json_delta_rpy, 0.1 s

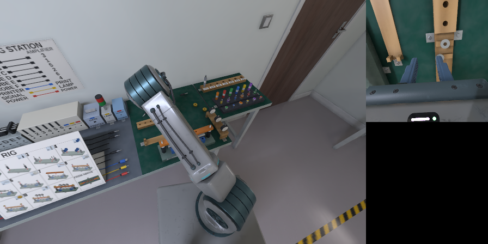R 603 156 87, -1 0 -100, 97 22 -1, 36. Base. Head -9 52. Camera -2 139 771, 61 -9 -78, -15 -99 0

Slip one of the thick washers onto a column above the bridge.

{"arm": {"position": {"x": 11.5, "y": 6.6, "z": -9.7}}}
